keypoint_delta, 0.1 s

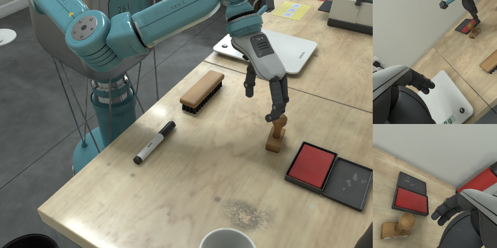R 141 425 549, 0 100 1, 45 1 -89, 64, tips 15 7 124, 21 86 125, 4 86 125. L 31 320 971, 0 100 0, -85 0 53, 96, tips 15 12 123, 21 -106 124, 4 -106 125. Camera 536, -1 66 75, 100 1 0

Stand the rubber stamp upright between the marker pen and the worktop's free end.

R535497500507501496495500500t500500500i500500500m500500500 L500500500500500500500500500
